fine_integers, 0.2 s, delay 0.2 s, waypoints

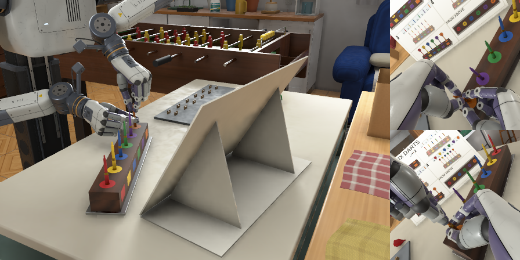R 418 -5 73, 62 74 -28, 77 -64 0, 0, tips 15 37 124, 16 54 126, 6 44 68, -10 42 59, -22 41 54. L 421 -3 109, 0 1 -100, -100 -10 0, 0, tips 16 -37 124, 17 -53 125, 7 -44 67, -9 -41 61, -21 -40 55. Base. Camera 1149 -628 448, -58 71 -40, 77 63 0
41816,-482,7293,-19658,-9140,-14778,0,1509,3675,12386,1649,5395,12582,647,4372,6762,-1020,4174,5931,-2190,4083,5386,42051,-275,10869,-23270,21068,79,0,1591,-3702,12428,1650,-5301,12480,668,-4393,6740,-947,-4054,6066,-2144,-4032,5462,0,0,0

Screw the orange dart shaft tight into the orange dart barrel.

41746,-591,7316,-19629,-9140,-14791,52,1533,4230,12215,1723,4782,12399,647,4370,6771,-971,4141,5918,-2150,4085,5398,42145,-228,10869,-17133,26289,66,0,1491,-4702,12128,1740,-4625,12216,668,-4393,6440,-948,-4098,5826,-2139,-4075,5328,13,-76,-1
